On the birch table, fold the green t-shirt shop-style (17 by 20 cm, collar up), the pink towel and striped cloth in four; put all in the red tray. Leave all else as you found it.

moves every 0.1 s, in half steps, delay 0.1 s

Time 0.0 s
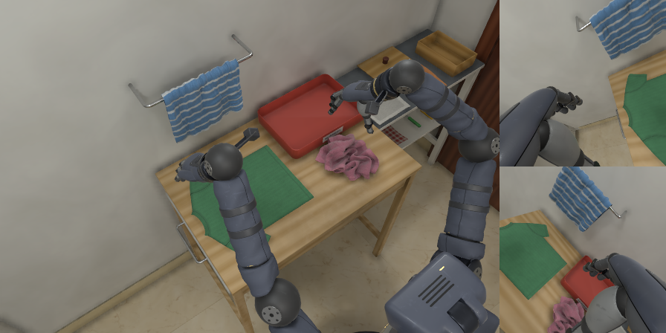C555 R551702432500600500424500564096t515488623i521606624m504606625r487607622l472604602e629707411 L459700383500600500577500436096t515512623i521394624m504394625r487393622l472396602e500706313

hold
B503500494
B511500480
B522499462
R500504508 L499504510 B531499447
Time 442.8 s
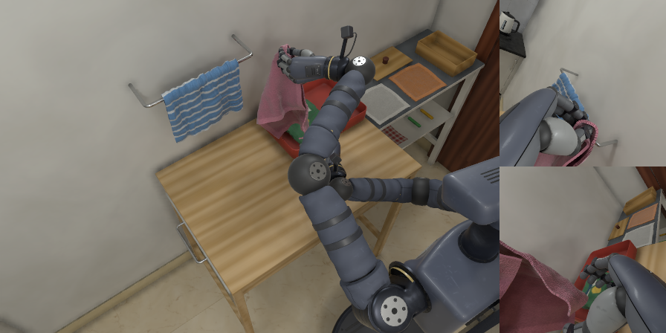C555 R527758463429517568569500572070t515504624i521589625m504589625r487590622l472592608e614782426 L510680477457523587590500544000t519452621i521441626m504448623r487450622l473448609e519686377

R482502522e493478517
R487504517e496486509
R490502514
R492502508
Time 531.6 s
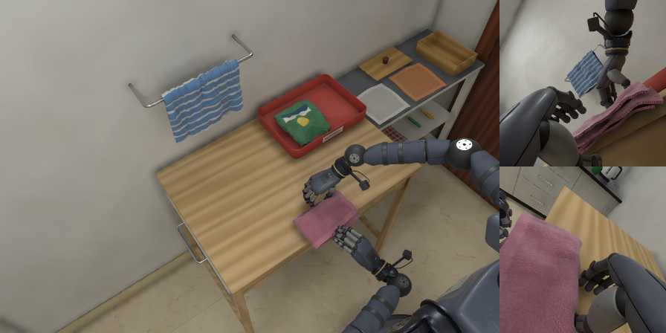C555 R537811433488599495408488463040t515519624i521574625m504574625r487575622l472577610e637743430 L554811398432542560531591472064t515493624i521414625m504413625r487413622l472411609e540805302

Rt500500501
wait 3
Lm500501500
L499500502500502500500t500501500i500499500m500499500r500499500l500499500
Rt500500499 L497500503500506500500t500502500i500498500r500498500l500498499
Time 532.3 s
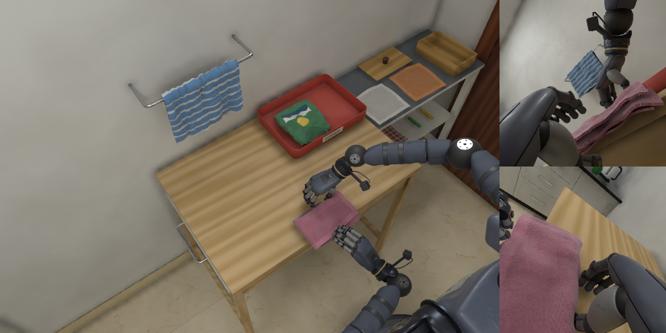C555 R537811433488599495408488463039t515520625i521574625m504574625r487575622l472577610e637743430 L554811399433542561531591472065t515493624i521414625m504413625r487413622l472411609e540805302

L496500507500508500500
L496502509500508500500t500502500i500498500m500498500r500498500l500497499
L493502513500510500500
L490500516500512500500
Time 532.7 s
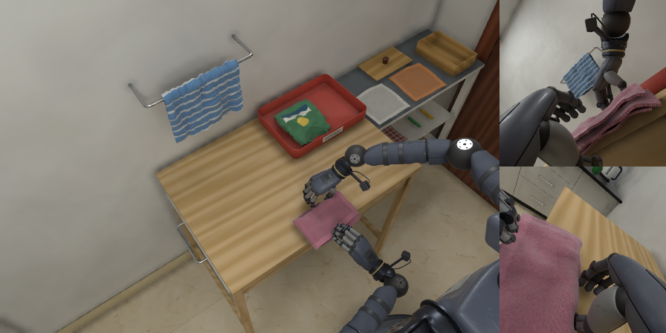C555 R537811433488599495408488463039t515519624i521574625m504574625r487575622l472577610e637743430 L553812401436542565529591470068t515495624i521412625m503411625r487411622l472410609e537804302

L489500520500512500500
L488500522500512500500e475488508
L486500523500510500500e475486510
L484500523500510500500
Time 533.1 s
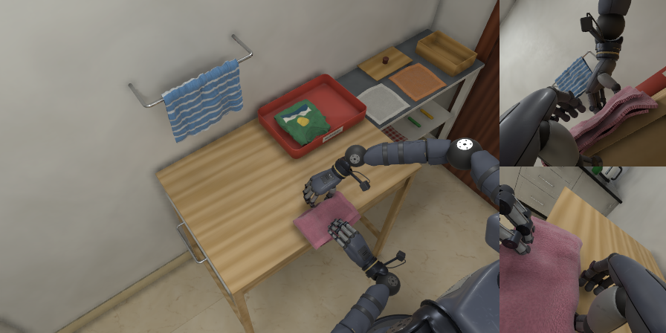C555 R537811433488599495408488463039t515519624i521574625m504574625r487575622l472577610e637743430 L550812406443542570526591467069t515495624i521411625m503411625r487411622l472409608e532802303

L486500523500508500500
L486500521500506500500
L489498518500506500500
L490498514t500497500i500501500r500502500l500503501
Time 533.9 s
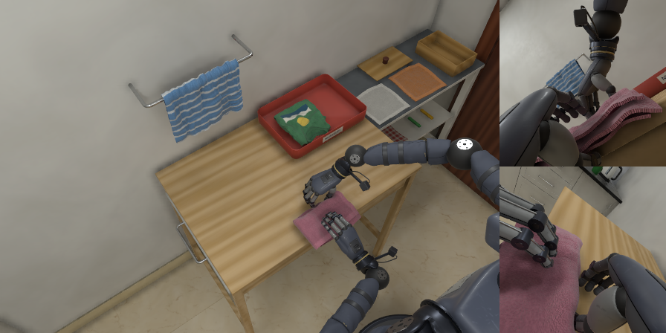C555 R537811433488599495408488463039t515519624i521574625m504574625r487575622l472577610e637743430 L547810411446542573525591466059t515490624i521416625m504415625r487415622l472414610e528799305

L503492497t501480498i500510500m500504500r500506500
L503492497t500495500i500505500m500505500r500505500l500503500
L503492497i500504500r500504500l500503500
L501492498t499503501i500503500m500505500r500505500l500504500
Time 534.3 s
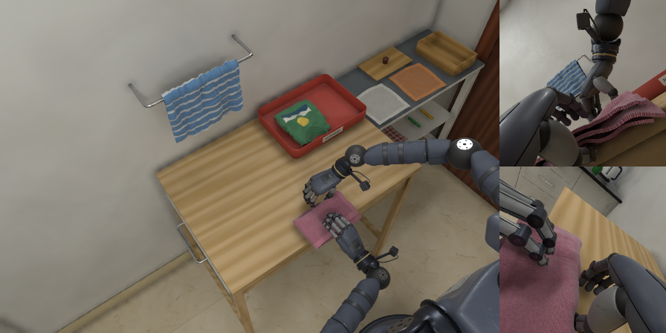C555 R537811433488599495408488463039t515519624i521574625m504574625r487575622l472577610e637743430 L547809410446542573525591466046t515481624i521422625m504419625r487421622l472418610e528799305

L501492498m500505500r500505500
L500492500t500497500i500505500m500505500r500505500l500504500
L500494500t500496500i500504500m500505500r500504500l500504500
L499494502i500505500m500504500r500505500l500504500
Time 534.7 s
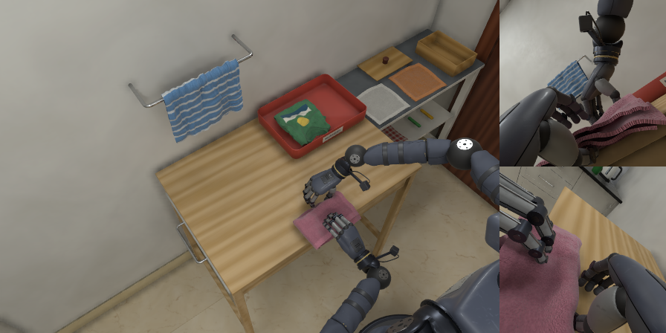C555 R537811433488599495408488463039t515519624i521574625m504574625r487575622l472577610e637743430 L547807410446542573525591466038t515479624i521428625m504425625r487427622l472424609e528799305

L497496503t500497500i500504500m500504500r500505500l500504500
L497498505t500497500i500504500m500504500r500505500l500504500
L497500505t500496500i500504500m500504500r500504500l500504500
L499502504t500492500i500504500m500504500r500505500l500505500
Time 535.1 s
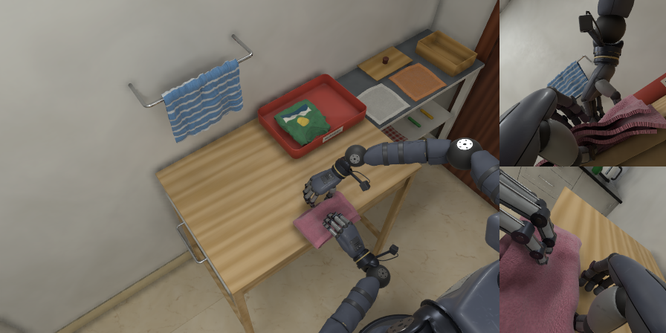C555 R537811433488599495408488463039t515519624i521574625m504574625r487575622l472577610e637743430 L547807411446542573525591466031t515477624i521432625m504430625r487432622l472428609e528799305

L499504502t500496500i500505500m500504500r500505500l500505500
Lt500496500i500505500m500508500r500505500l500506500
L501504498t500496500i500505500m500504500r500505500l501506500
L502504499i500505500m500505500r500505500l501506500
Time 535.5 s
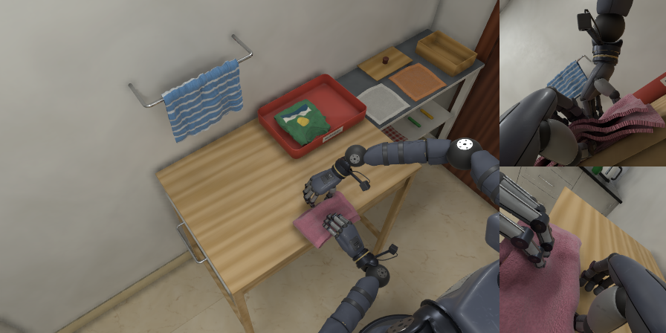C555 R537811433488599495408488463039t515519624i521574625m504574625r487575622l472577610e637743430 L547808411446542573525591466019t515471624i521438625m504437625r487439622l472435610e528799305

Lt500496500i500505500m500505500r500506500l500506500
Lt500496500i500505500r500506500l500506500
Lt500495500i500506500m500505500r500506500l500506500
Lt500494500i500506500m500505500r500506500l500506500
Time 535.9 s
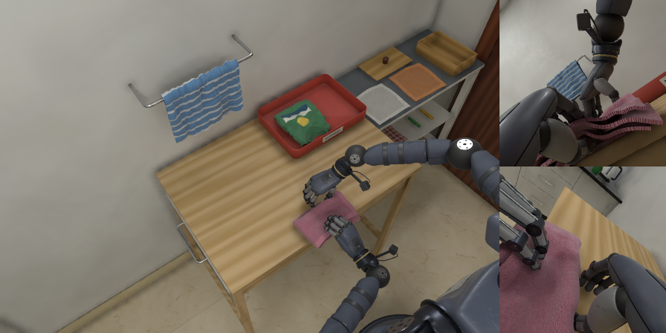C555 R537811433488599495408488463039t515519624i521574625m504574625r487575622l472577610e637743430 L547808411446542573525591466012t515468625i521442626m504441625r487446622l472443610e528799305

Lt500493499i500507499m500505500r500506500l500506500
Lt500497499i500509498m500506499r500506500l500506500
Li500507499m500506500
Li500504499m500506499
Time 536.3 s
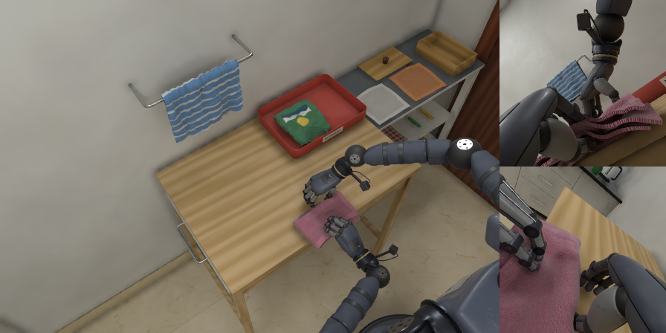C555 R537811433488599495408488463039t515519624i521574625m504574625r487575622l472577610e637743430 L547808411446542573525591466009t516470626i521446626m504446626r487452622l472450610e528799305

Lm500507499
Lt500485496i499508497m500504498
Lt502468488i498517493m501507495
Lt505455478i497525488m501511493
Lt506453474i498527486m501513492
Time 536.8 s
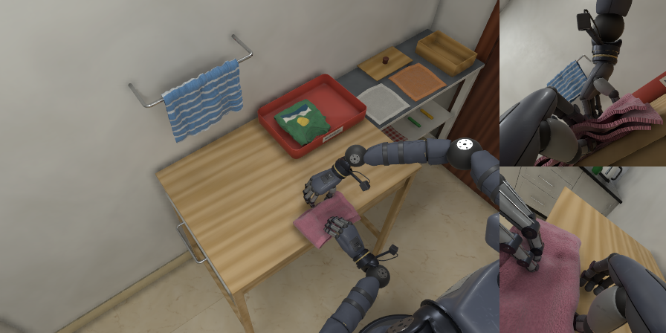C555 R537811433488599495408488463039t515519624i521574625m504574625r487575622l472577610e637743430 L547808411446542573525591466006t515468625i520447626m504448626r487453622l472450610e528799305

Lm501513493
Lt506455475i497528486
hold
Lm499514493
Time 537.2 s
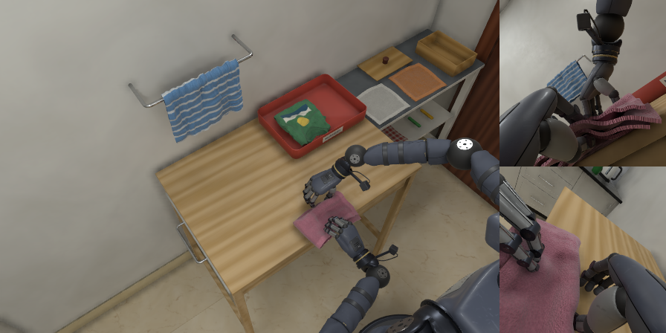C555 R537811433488599495408488463039t515519624i521574625m504574625r487575622l472577610e637743430 L547808411446542573525591466004t516467625i522447627m506448626r487453622l472450610e528799305

Lt506454475
Li496529486
Lt506454474i496529485m501514492
Lt506453474m502515492
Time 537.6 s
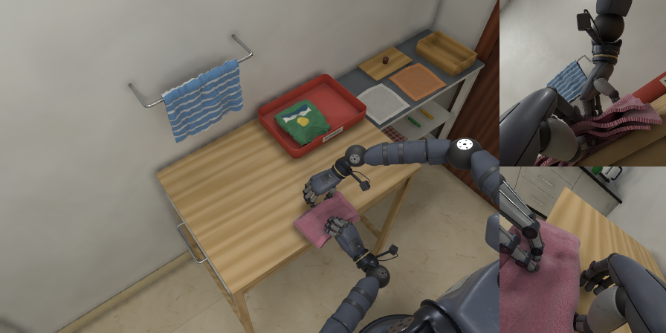C555 R537811433488599495408488463039t515519624i521574625m504574625r487575622l472577610e637743430 L547808411446542573525591466004t516467625i522447626m504449626r487453622l472450610e528799305

Li496529485
hold
hold
R500490506
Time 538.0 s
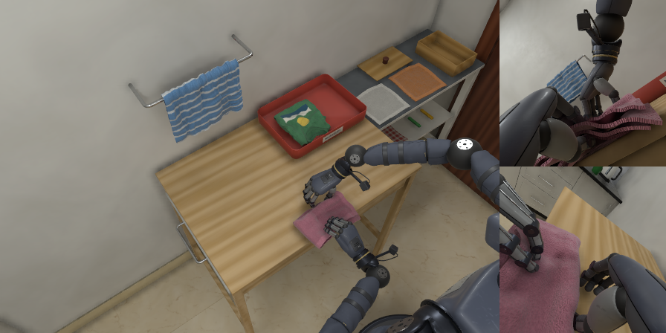C555 R537811433488599495408488463039t515519624i521574625m504574625r487575622l472577610e637743430 L547808411446542573525591466003t515467625i522447626m502450626r487453622l472450610e528799305

R501482513
R502476517
R502478517500502500500 L501498498500502500500
R503474519 L498494499502508501500
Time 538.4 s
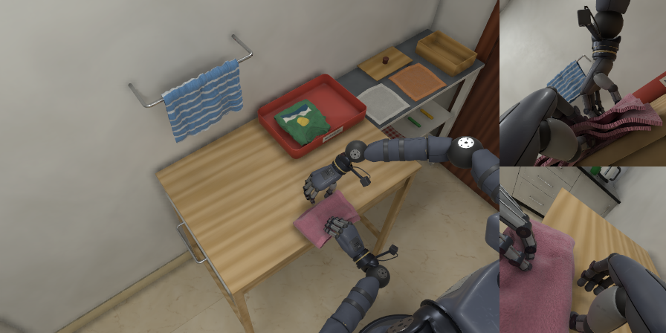C555 R537806436488599495408487463039t515519624i521574625m504574625r487575622l472577610e637741431 L547808411446542573524591466003t515467625i522447626m502450626r487453622l472450610e528799305

R503472519499502502500 L496490501503514503500
R505468522499502502500 L496488501505518503500e465478493
R508468523499502502500 L496486501505520503500
R514464524499504502500 L495484503505520503500
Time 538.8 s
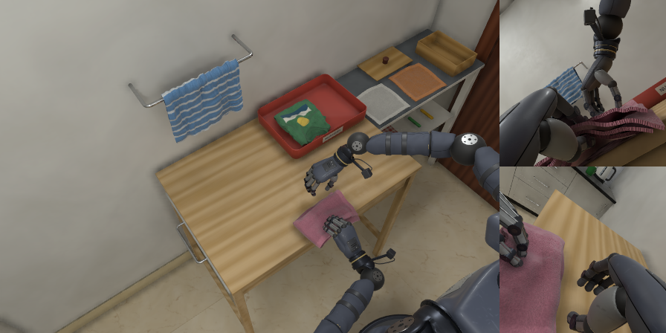C555 R538799441487599495407486465039t515519624i521574625m504574625r487575622l472577610e639738432 L546805412456538582517593466003t516467625i522447626m502450626r487453622l472450610e521795303

R521462524499506502500 L495482503503520505500
R527460524499506502500 L495482503503520505500
R533460523499506504500 L495482503503522505500
R540458523499508504500 L495480505501522504500
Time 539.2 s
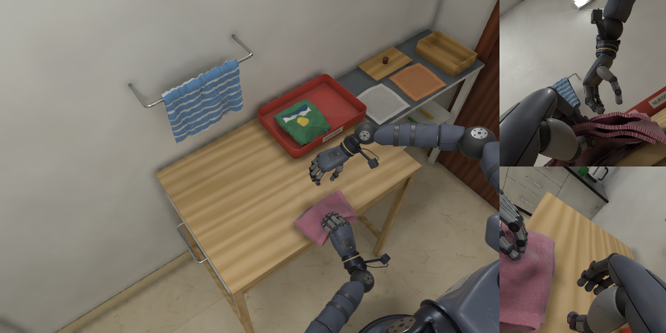C555 R544791446484599496406484469039t515519624i521574625m504574625r487575622l472577610e646734434 L545801413468535588509594466003t516467625i522447627m502450626r487453622l472450610e515790301

R548458523499510504500 L493478504501522504500
R555456521498512506500 L492474506501522504500
R558456517498512506500 L492472506498524506500
R560456516498512508500 L492470508497524505500
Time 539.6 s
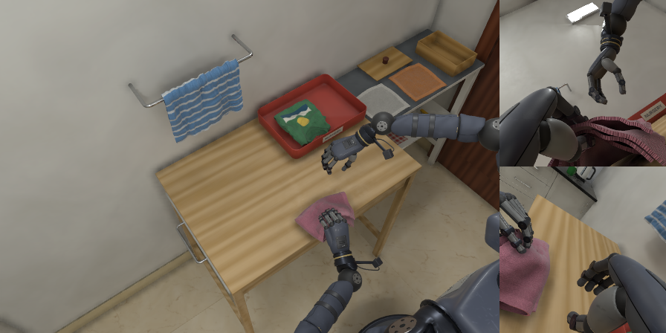C555 R554782450481598497405480477039t515519624i521574625m504574625r487575622l472577610e660728437 L545796414480534592501594465003t516466625i522447627m502450626r487453622l472450610e507782299

R560458514498512508500 L490470508495522505500
R559460513498514506500 L489468510495520505500
R555460510498512506500 L489466512495520505500
R552464507498512506500 L488464513493522504500e471454501
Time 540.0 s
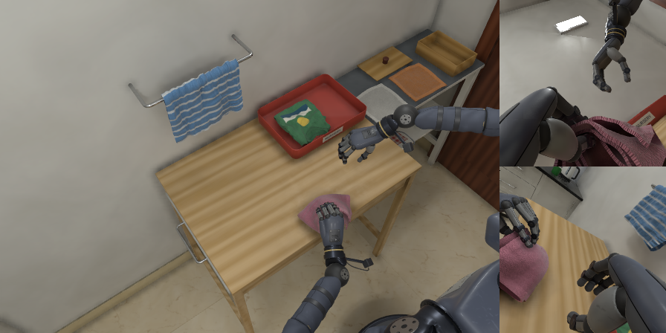C555 R567774453475597498404475486039t515519624i521574625m504574625r487575622l472577610e676723436 L543790416493537592492592462003t517467625i522447627m502450625r487453622l472450610e501774298

R550468505498512506500 L488464513492522506500e471452501
R547470502498510506500 L488462515490520506500e475454502
R546472500498510506500 L487462517488518505500
R542474499499510504500 L486460521488516505500
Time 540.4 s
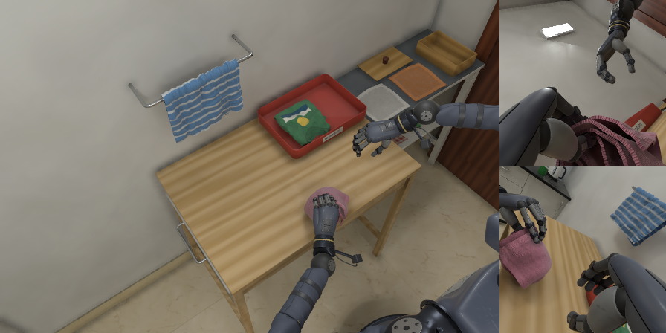C555 R577767453470596500405471494039t515519624i521574625m504574625r487575622l472577610e689721434 L541782420505544590482589458003t517467625i522447627m502451625r487453622l472450610e496765298

R540480496499508504500 L486462521486516505500
R536482495499506504500 L486462521486516505500
R532484496499506504500 L482464520484516504500
R528484495499508504500 L480466522484514506500
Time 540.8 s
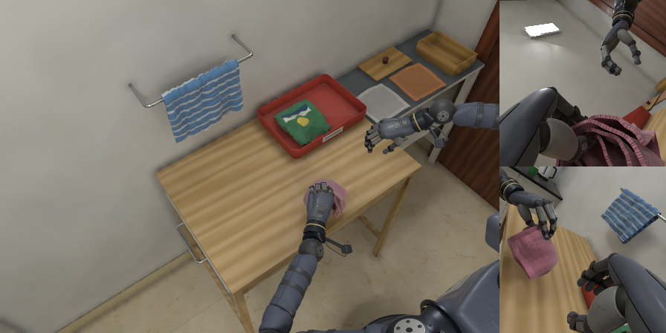C555 R584763453468595501405468500039t515519624i521574625m504574625r487575622l472577610e698719430 L538775424513553584474583451003t517467625i522447626m502451625r487453622l472450610e493757301

R526486494499506502500 L480468522484512506500
R526488496499506502500 L480470520482510504500
R521488497 L478474519482510504500
R513494497499502502500 L476476519482508504500
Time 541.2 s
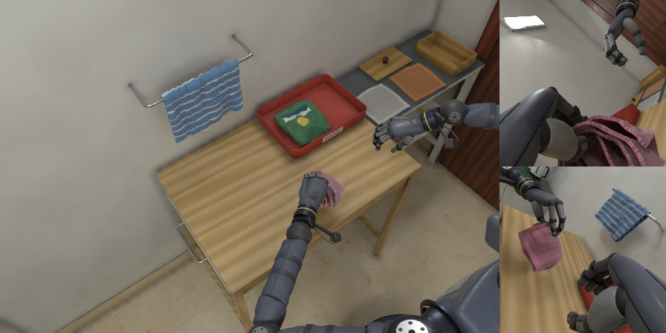C555 R590760452466594502406466504039t515519624i521574625m504574625r487575622l472577610e704719427 L534769429518565574466575443003t517467625i522447626m502451625r487453622l472450610e492753304

R505498497 L476480519480508505500
L476478519480506505500
L477480517481506503500
L477482517482504504500
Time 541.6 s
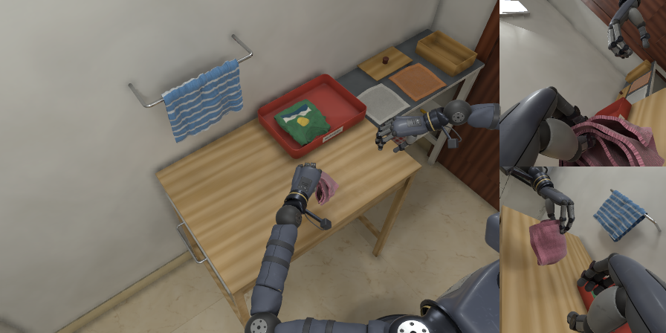C555 R590760451465594502406465504039t515519624i521574625m504574625r487575622l472577610e705719427 L529765432519575563461565435003t517467625i522447626m502451625r487453622l472450610e491748309

L479484515482504504500
L479486515481502503500
L479488515481500503500
L482490514481500503500
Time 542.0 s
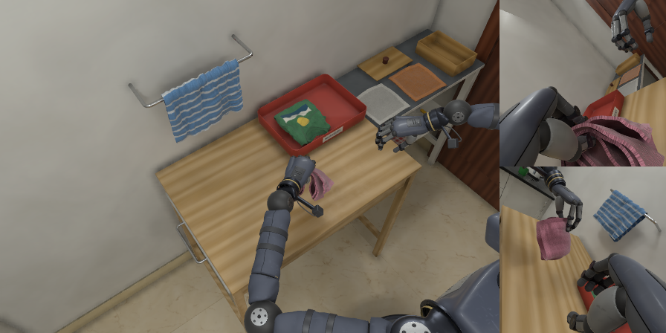C555 R590760451465594502406465504039t515519624i521574625m504574625r487575622l472577610e705719427 L524762435518583552458554427003t517467625i522447626m502451625r487453622l472450610e491743315

L482490512481500503500
L484490512483500502500
L485490510483498502500
L487492511483498502500
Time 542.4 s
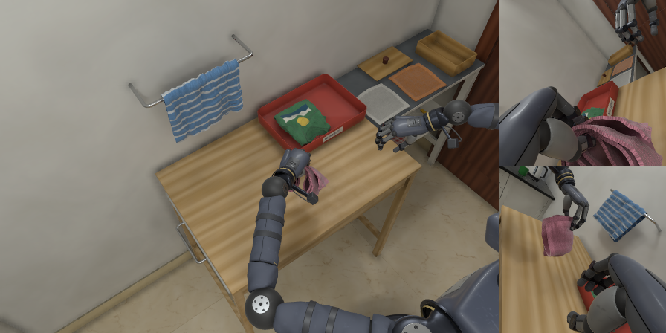C555 R590760451465594502406465504039t515519624i521574625m504574625r487575622l472577610e705719427 L521761437517589542458545421003t517467625i522447626m502451625r487453622l472450610e492738321

L485494510482498504500
L487496509485498502500
L488494507487496503500
L493496504
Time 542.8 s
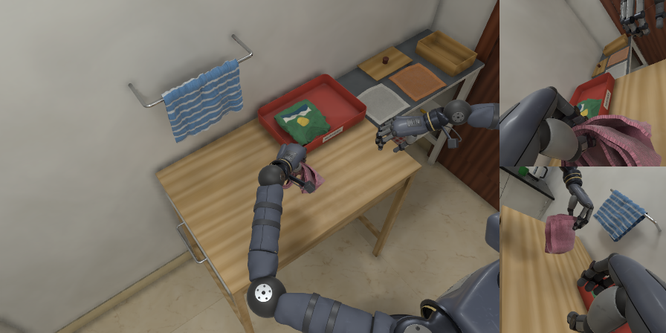C555 R590760452465594502406465504039t515519624i521574625m504574625r487575622l472577610e705719427 L518760439515594532459535416003t517467625i522447626m502451625r487453622l472450610e494734326

L496496501496498501500t505452473
L498500499498500499500
hold
hold
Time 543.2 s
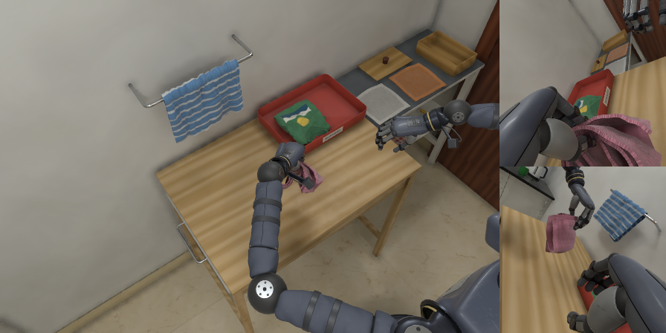C555 R590760451465594502406465504039t515519624i521574625m504574625r487575622l472577610e705719427 L518760439515594531459534415003t517467625i522447626m502451625r487453622l472450610e494733327

hold
hold
L502500499
hold
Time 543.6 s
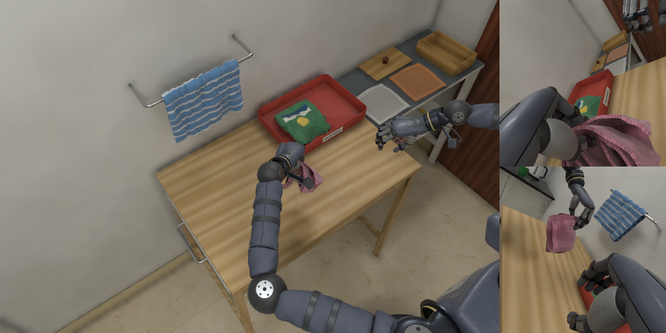C555 R590760451465594502406465504039t515519624i521574625m504574625r487575622l472577610e705719427 L518760439515594531459534415003t517467625i522447626m502451625r487453622l472450610e494733327

hold
hold
hold
hold
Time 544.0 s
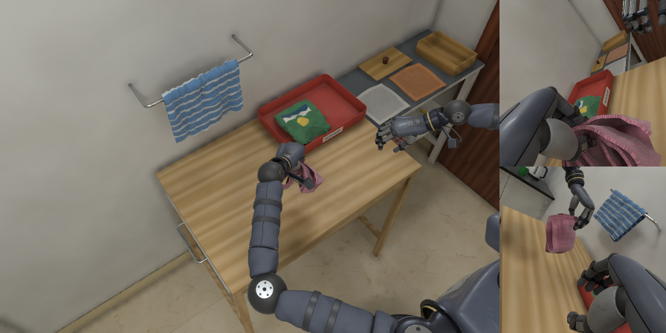C555 R590760451465594502406465504039t515519624i521574625m504574625r487575622l472577610e705719427 L518760439515594531459534415003t517467625i522447626m502451625r487453622l472450610e494733326

hold
hold
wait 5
B500500495
B500500481
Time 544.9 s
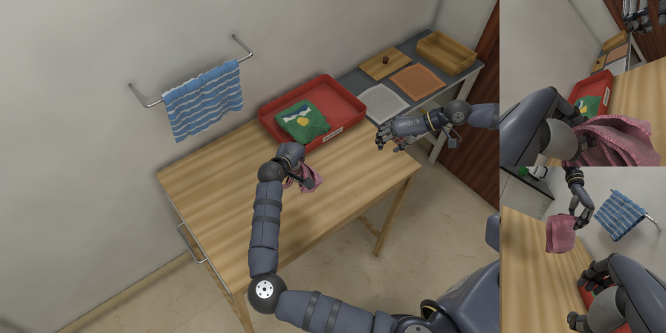C555 R590760451465594502406465504039t515519624i521574625m504574625r487575622l472577610e705719427 L518760439515594531459534415003t517467625i522447626m502451625r487453622l472450610e494733327

L504498501 B500500465
B500500458
R506500502 B500500465
B500500482
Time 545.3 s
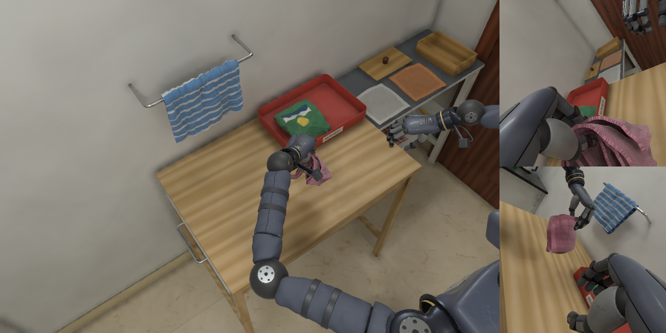C555 R604760455466594505407465513039t515519624i521574625m504574625r487575622l472577610e717719418 L532760449518594529451534420003t517467625i522447626m502451625r487453622l472450610e496733341

R495498497 L493500496 B505500492
B516500490
B529499478
R501506511 L503506511 B540499468
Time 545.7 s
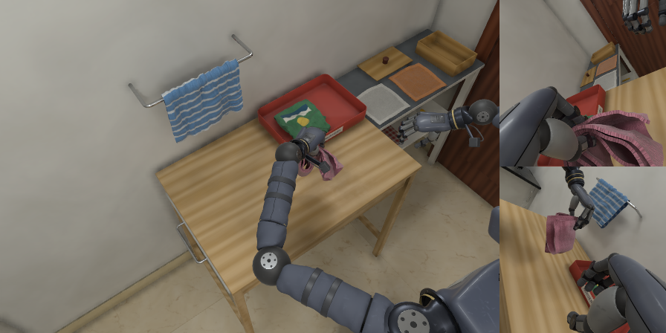C555 R608759458466594507408465517039t515519624i521574625m504574625r487575622l472577610e718719420 L534759455519594529448535422003t517467625i522447626m502451625r487453622l472450610e495733352

Ll500501500 B550498460
B558498455
R500500500 B563497450
L499500502 B565497449
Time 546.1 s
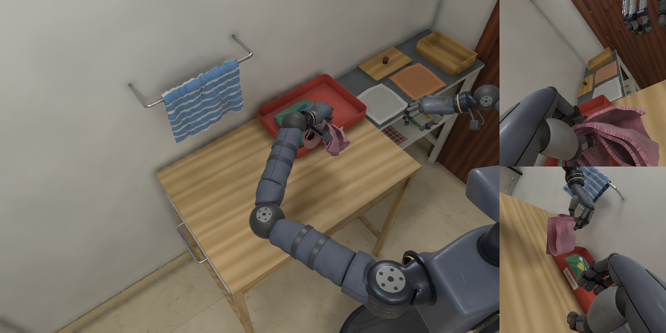C555 R618760481467594511411465528039t515519624i521574625m504574625r487575622l472577610e724719429 L546760487522594526439534429003t518467625i522447626m502452625r487453622l472451610e493733391

B565497448
B563497450
B559497453
B552498459
